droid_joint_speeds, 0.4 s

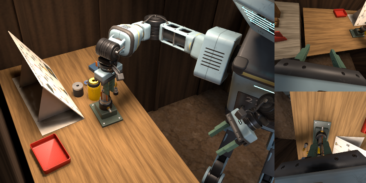R joints -43 65 78 112 -96 100 100, 256 -609 158, -1 0 -100, 98 -22 0, 18. L joints 136 5 -102 130 50 -63 -88, 343 -126 226, 45 -55 -70, -78 -63 -1, 68. Torso joints 413. Base. Camera 1080 -54 1078, -65 -34 -68, -49 87 4

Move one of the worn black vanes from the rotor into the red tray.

[-0.14, -0.13, 0.13, 0.04, 0.03, -0.04, -2.06, 0.84, 0.01, 0.00, 0.00, 0.00, 0.01, 0.00, 0.00, 0.38, -0.002, 0.000, 0.000, 0.000]
